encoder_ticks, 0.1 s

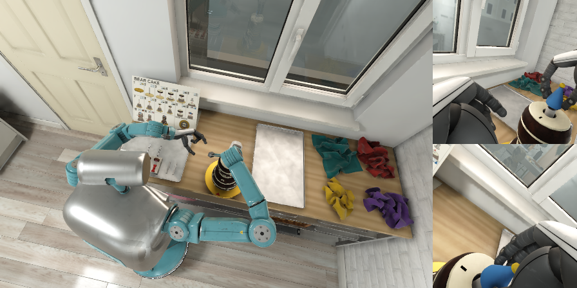R joints 147 70 -110 124 87 -79 53, 457 -297 316, -1 -1 -100, 100 1 -1, 26, tips 15 25 125, 24 67 125, 6 65 125. L joints 73 12 -52 118 50 -69 89, 431 -134 315, -21 -79 -57, -95 29 -5, 44, tips 15 -7 124, 15 -87 126, 6 -44 74. Torso joints 258. Base. Camera -27 -366 1263, 47 15 -87, 42 -91 7
3721,2846,791,3459,3042,1146,2647,26,15,25,125,24,67,125,6,65,125,2881,2186,1457,3385,2618,1261,3057,44,15,-7,124,15,-87,126,6,-44,74,258,0,0,2048

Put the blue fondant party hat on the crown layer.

3717,2844,789,3458,3040,1145,2645,12,15,29,124,24,65,125,6,63,125,2881,2186,1457,3385,2618,1261,3057,44,15,-6,125,15,-87,125,6,-44,75,258,0,0,2048
